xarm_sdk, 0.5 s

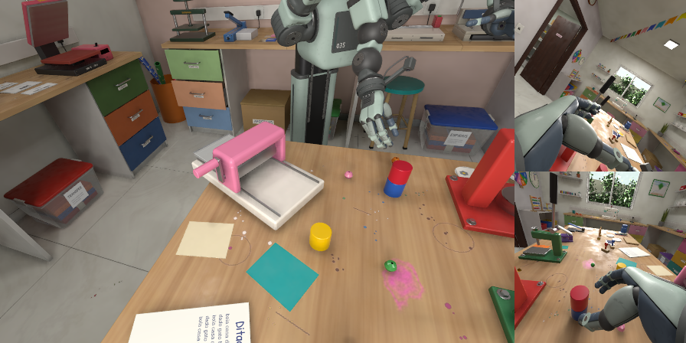R 570 -165 909, 55 33 -77, 53 -85 1, 46, tips 13 9 105, 20 67 105, 5 68 106, -9 34 55. L 511 96 1108, 7 -100 -2, -99 -7 -11, 81, tips 13 10 103, 18 -89 104, 3 -89 105, -11 -90 102. Camera 961 -601 1246, -75 20 -64, 31 95 -7
right.set_servo_cartesian([570.0, -165.2, 909.0, 179.5, -39.9, 32.0])
right.set_gripper_position(486)
right.move_thumb(12.6, 8.9, 105.1)
right.move_index(19.6, 67.4, 105.4)
right.move_middle(5.1, 67.9, 105.6)
right.move_ring(-8.6, 33.8, 55.1)
left.set_servo_cartesian([510.6, 96.2, 1107.5, -97.6, -83.4, -168.5])
left.set_gripper_position(850)
left.move_thumb(12.6, 10.3, 103.3)
left.move_index(17.8, -89.0, 104.3)
left.move_middle(3.3, -89.5, 105.3)
left.move_ring(-10.6, -90.1, 102.1)

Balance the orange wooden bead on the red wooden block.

right.set_servo_cartesian([506.3, -115.7, 871.8, 179.1, -36.3, 38.7])
right.set_gripper_position(471)
right.move_thumb(12.6, 8.9, 104.6)
right.move_index(19.6, 66.2, 105.4)
right.move_middle(5.1, 66.4, 105.6)
right.move_ring(-8.6, 33.6, 55.4)
left.set_servo_cartesian([510.4, 96.4, 1107.5, -97.8, -83.3, -168.3])
